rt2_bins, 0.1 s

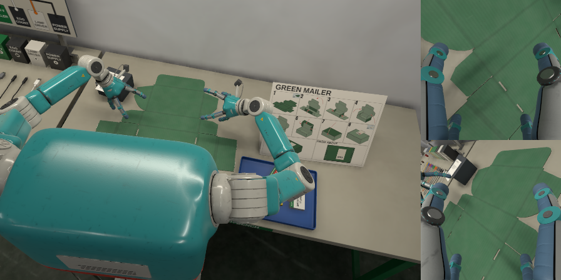R 554 -187 1001, 40 75 -52, -22 -48 -85, 126, tips 0 -73 123, 72 0 123, 0 72 123, -72 0 123. L 555 153 961, 7 -47 -88, 11 -87 47, 126, tips 0 73 123, 73 0 123, 0 -73 123, -73 0 123. Base. Camera -296 -197 1983, 57 1 -82, 10 -99 6

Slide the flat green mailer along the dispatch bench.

0 127 124 123 123 134 127 0 128 128 128 128 128 128 128 128 128 128 128 128 128 128 128 128 128 128 0 128 128 128 128 128 128 128 128 128 128 128 128 128 128 128
